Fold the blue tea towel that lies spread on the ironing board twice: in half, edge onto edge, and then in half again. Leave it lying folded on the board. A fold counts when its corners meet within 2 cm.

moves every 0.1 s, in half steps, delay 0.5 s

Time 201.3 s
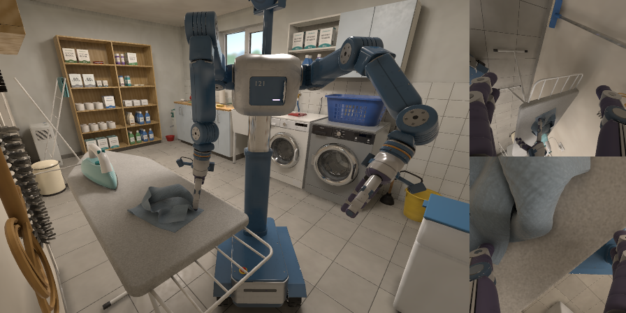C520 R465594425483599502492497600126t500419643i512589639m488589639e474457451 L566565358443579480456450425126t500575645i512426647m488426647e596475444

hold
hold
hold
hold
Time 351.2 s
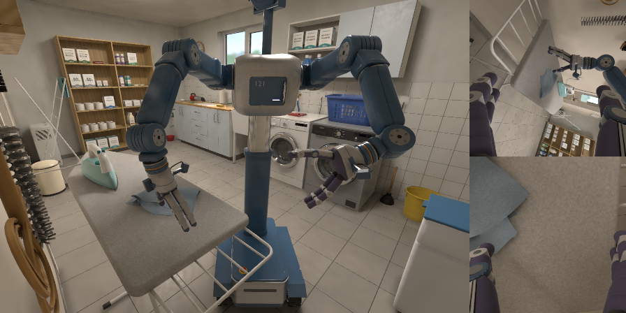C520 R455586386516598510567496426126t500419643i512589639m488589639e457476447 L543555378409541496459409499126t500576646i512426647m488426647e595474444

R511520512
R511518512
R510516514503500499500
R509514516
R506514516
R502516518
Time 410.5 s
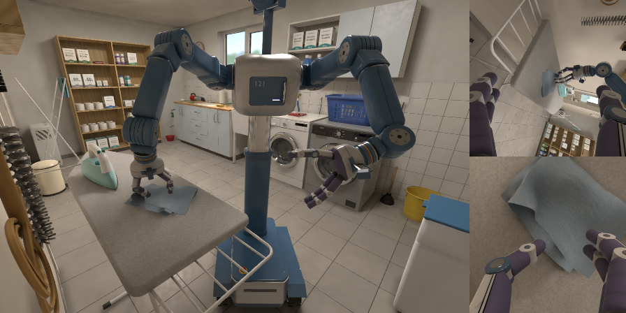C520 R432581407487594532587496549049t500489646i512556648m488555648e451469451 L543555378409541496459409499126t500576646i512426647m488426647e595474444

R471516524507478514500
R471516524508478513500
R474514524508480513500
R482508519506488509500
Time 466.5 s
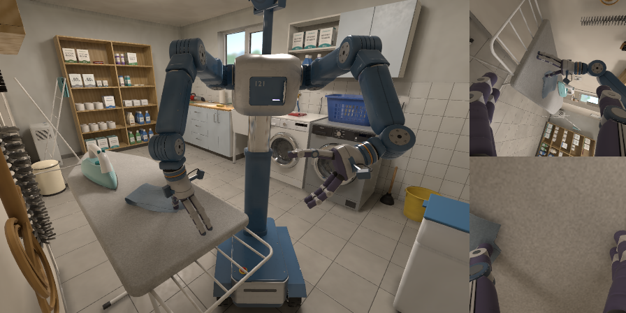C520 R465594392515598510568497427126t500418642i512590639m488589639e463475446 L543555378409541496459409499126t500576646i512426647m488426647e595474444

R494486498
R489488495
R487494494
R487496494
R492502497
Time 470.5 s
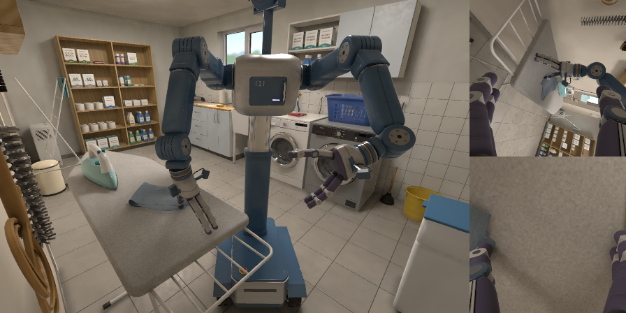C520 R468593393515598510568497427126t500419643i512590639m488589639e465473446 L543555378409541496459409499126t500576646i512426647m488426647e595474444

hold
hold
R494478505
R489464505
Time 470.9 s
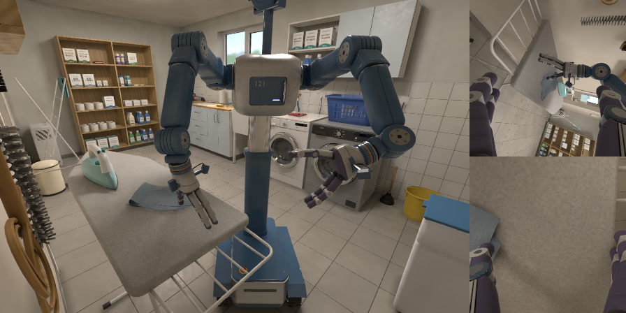C520 R468590393516598510568497426126t500419643i512590639m488589639e464471447 L543555378409541496459409499126t500576646i512426647m488426647e595474444

R489468505
hold
hold
hold
Rt500496498i500494504m500494503
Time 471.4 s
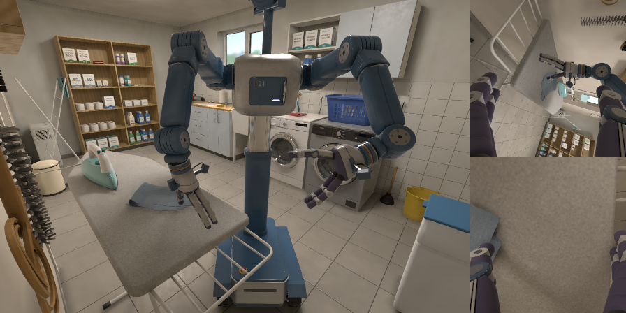C520 R467587393516598510568496426126t500419643i512589639m488589639e463468448 L543555378409541496459409499126t500576646i512426647m488426647e595474444

Rt500501500i500487507m500488506
Rt500498498i500485507m500485507
Rt500514507i500485507m500482508
Rt500522509i500488504m500482506
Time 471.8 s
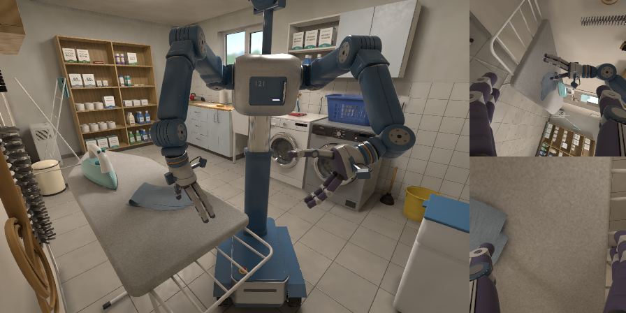C520 R466585393516598510568496426126t500419643i512589639m488589639e463467448 L543555378409541496459409499126t500576646i512426647m488426647e595474444

R499498504t500522509i500490503m500482505
Rt500523507m500482504
Rt500523505i500493501m500482503
Rt500521503i500494500m500481502
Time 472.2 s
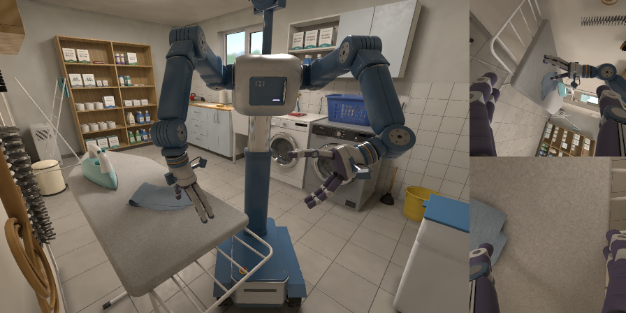C520 R466585393516598510568496426126t500418642i512577645m488577645e463467448 L543555378409541496459409499126t500576646i512426647m488426647e595474444

Ri500494500m500481501
Rt500509500i500494500m500484500
Rt500508499i500494500m500488499
Rt500508499i500494500m500492498
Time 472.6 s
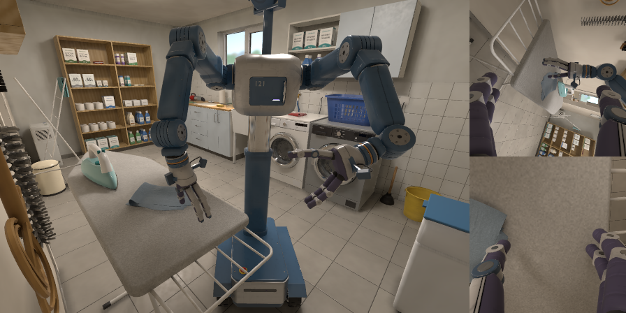C520 R466585393516598510568497426100t500444653i512566649m488556651e463467448 L543555378409541496459409499126t500576646i512426647m488426647e595474444

R495496507500492500500t500509498i500494499m500494498
R492496509502484501500t500509498i500494500m500494498
R489496512502480501500t500509497i500494499m500495498
R489498512502480501500t500509497i500494499m500495498
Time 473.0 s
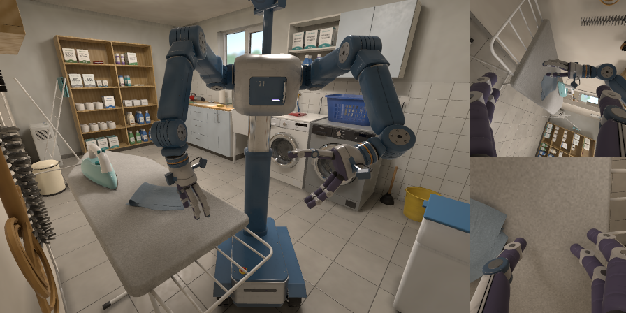C520 R466585393516598510568496426068t500462655i512558649m488535652e463467448 L543555378409541496459409499126t500576646i512426647m488426647e595474444

R489498512503480499500t500509496m500495497
R490498510503480499500t500509496i500496499
R489496512503478502500t500508495
R489496512503478502500
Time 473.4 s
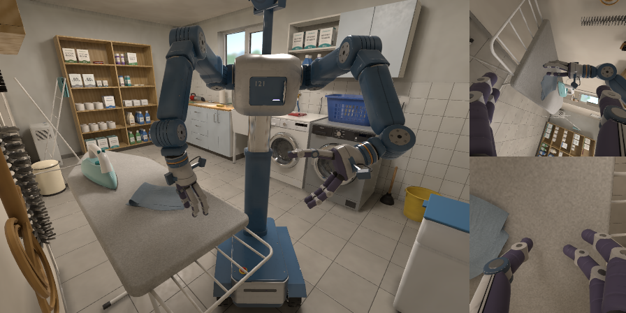C520 R466585393515598512573497431049t500473653i512551648m488527650e463468448 L543555378409541496459409499126t500576646i512426647m488426647e595474444

R490496510502480501500
R490498510503480499500
R489496512503480499500
R491498513502480501500
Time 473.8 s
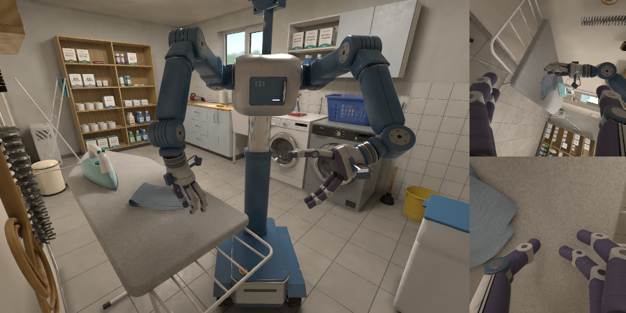C520 R464585395513598515582498443033t500484648i512545647m488522647e462468448 L543555378409541496459409499126t500576646i512426647m488426647e595474444

R489496512502480501500
R490496510503478502500
R490496510503478502500
R492496512502480501500
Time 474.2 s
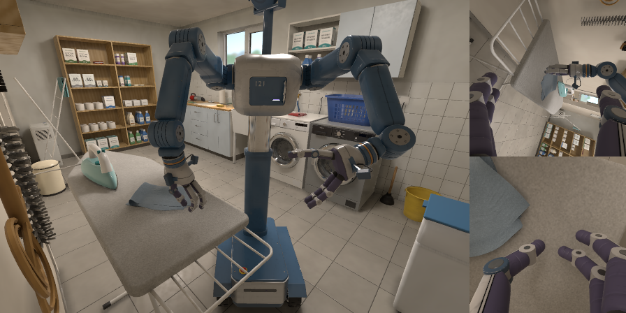C520 R462584396510598519590499456028t500488645i512545647m488521647e462469448 L543555378409541496459409499126t500576646i512426647m488426647e595474444

R491496513503480499500
R489496512503480499500
R489498512502480501500
R490498510502480501500
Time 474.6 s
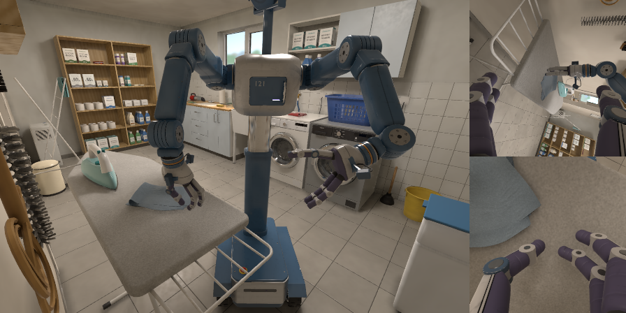C520 R460584398507597522595500470028t500488645i512545647m488521647e463469447 L543555378409541496459409499126t500576646i512426647m488426647e595474444

R490496510502480501500
R490496510503480502500
R489496512503480502500
R491498513502478501500
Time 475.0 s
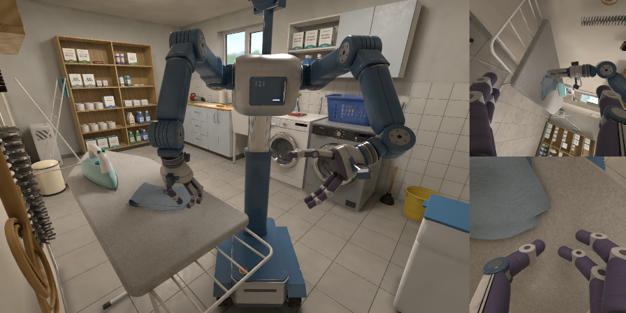C520 R458584399504597525599500485028t500488645i512545647m488521647e463469447 L543555378409541496459409499126t500576646i512426647m488426647e595474444

R491496513502480501500
R489496512503480499500
R490496510503480499500
R490498510502478501500
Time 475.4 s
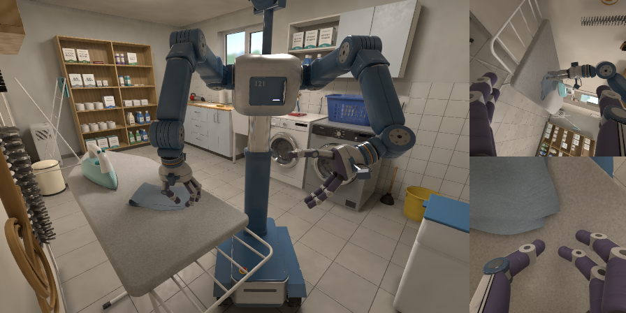C520 R457584400499596527600501499028t500488645i512545647m488521647e463469447 L543555378409541496459409499126t500576646i512426647m488426647e595474444

R489498512503478502500
R491496513503480502500
R491496513502480501500
R490496510502480501500
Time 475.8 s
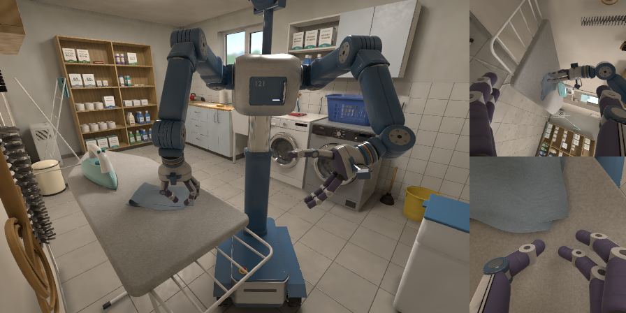C520 R455584402495596528599501514028t500488645i512545647m488521647e464469447 L543555378409541496459409499126t500576646i512426647m488426647e595474444

R489498512503480499500
R490498510502480501500
R490496510502480501500
R489496512503480502500
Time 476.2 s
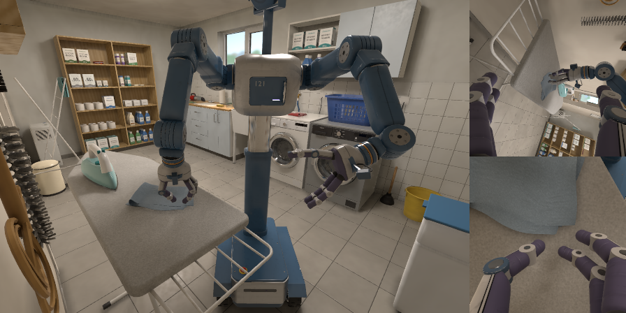C520 R453583403490595529596501529028t500488645i512545647m488521647e464468448 L543555378409541496459409499126t500576646i512426647m488426647e595474444

R491498513503480502500
R489500512502480501500
R490500510502480501500
R490500510502480501500
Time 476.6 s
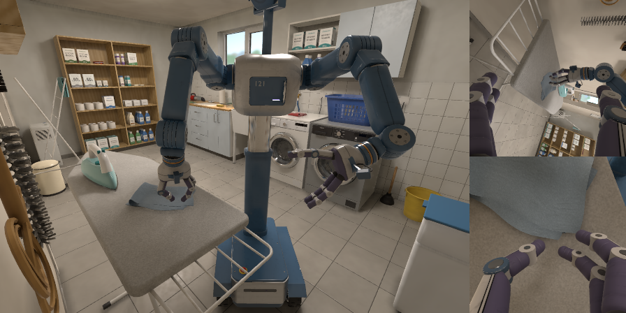C520 R451584404486595528590500543028t500488645i512545647m488521647e464467448 L543555378409541496459409499126t500576646i512426647m488426647e595474444

R493510510502486501500
R494520508
R498524506500498500500
R498520503
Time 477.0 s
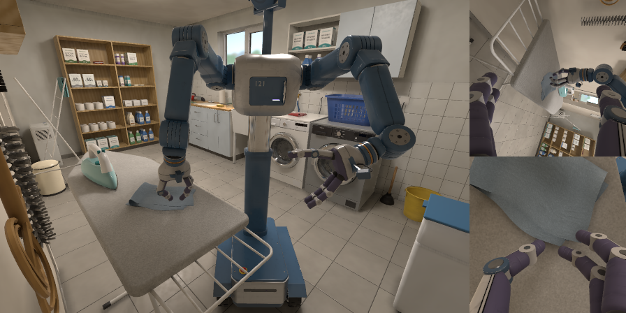C520 R449584406482594528583500556028t500488645i512545647m488521647e465466448 L543555378409541496459409499126t500576646i512426647m488426647e595474444

R498512506
hold
R498498506
hold
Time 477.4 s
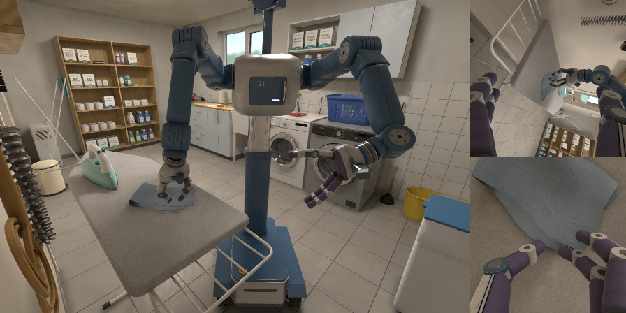C520 R448587406479594528578499562028t500488645i512545647m488521647e465469447 L543555378409541496459409499126t500576646i512426647m488426647e595474444

hold
R502500508504496498500
R505502511506492495500
R508502510507488493500
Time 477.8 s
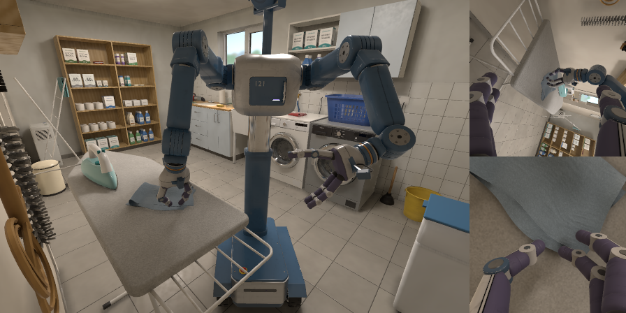C520 R448589406479594527578499563028t500488645i512545647m488521647e465470447 L543555378409541496459409499126t500576646i512426647m488426647e595474444

R506502509507490493500
R505502511507490493500
R505502511507490493500
R506504509506492495500
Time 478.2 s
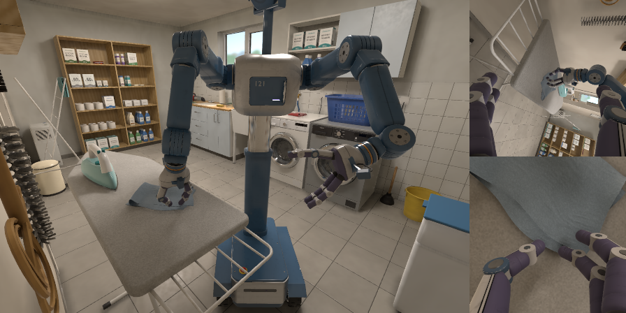C520 R449590407480594529577497564028t500488645i512545647m488521647e465471447 L543555378409541496459409499126t500576646i512426647m488426647e595474444

R506504509505494496500
R502504508502496497500
R500504507
R498506506
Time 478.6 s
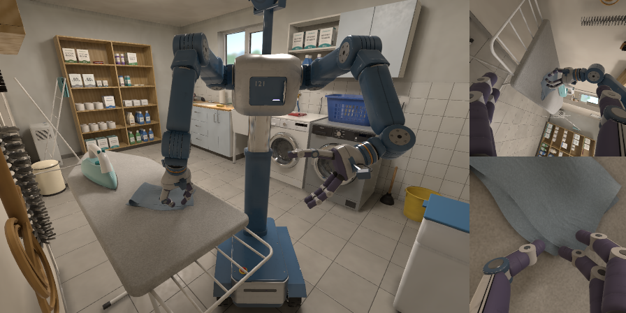C520 R451591408483593532571489570028t500488645i512545647m488521647e465473446 L543555378409541496459409499126t500576646i512426647m488426647e595474444

R497506505
R497506505
R499506504
hold
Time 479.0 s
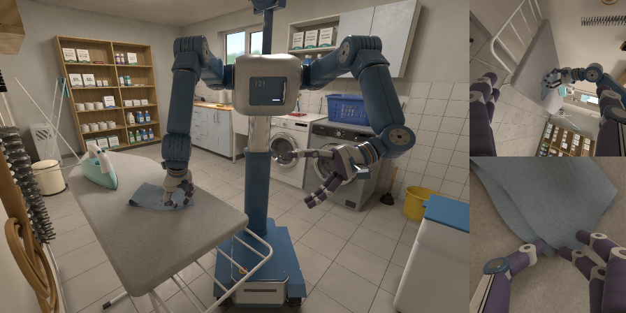C520 R452592409485593534568484572028t500488645i512545647m488521647e466474446 L543555378409541496459409499126t500576646i512426647m488426647e595474444

Rt500499501
R497504505
hold
hold
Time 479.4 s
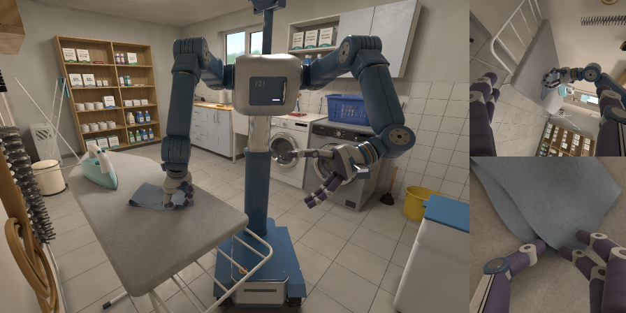C520 R452593409485593534568485572028t500489645i512545647m488522647e466475445 L543555378409541496459409499126t500576646i512426647m488426647e595474444

hold
R498504506500506500500
R499504504500514500500
R499504504500518500500
